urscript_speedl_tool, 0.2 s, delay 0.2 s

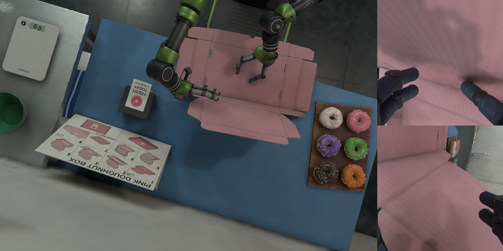R 81 1264 145, 90 29 -33, 34 -93 13, 99, tips 0 -60 145, 12 55 147, -12 55 147. L 236 1351 255, -57 60 -56, 80 25 -55, 51, tips 0 34 145, 12 -34 146, -12 -34 146. Base. Camera 1377, 0 100 3, 100 0 0

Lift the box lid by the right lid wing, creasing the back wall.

speedl(in_tool([0.043, 0.034, -0.018, -0.13, 0.03, -0.28]), a=5) # right
rq_move(31) # right
set_thumb([0.000, -0.017, 0.002]) # right
set_index([0.000, 0.009, 0.000]) # right
set_middle([0.000, 0.015, 0.000]) # right
speedl(in_tool([0.000, 0.000, 0.000, 0.00, 0.00, 0.00]), a=5) # left
rq_move(128) # left
set_thumb([0.000, 0.000, 0.000]) # left
set_index([0.000, 0.000, 0.000]) # left
set_middle([0.000, 0.000, 0.000]) # left
set_base([0.000, 0.000, 0.00])
